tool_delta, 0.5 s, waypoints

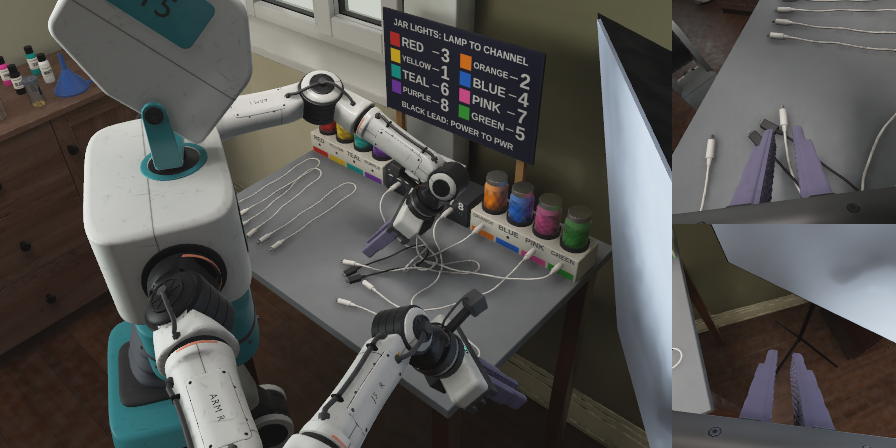R 188 848 632, 62 76 17, 27 0 -96, 17. L -6 951 1104, -59 77 24, 38 0 93, 21. Base. Camera 1801, -5 62 78, 100 9 0

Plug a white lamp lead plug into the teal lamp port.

R500500500 L516503576498512502499 B500500500
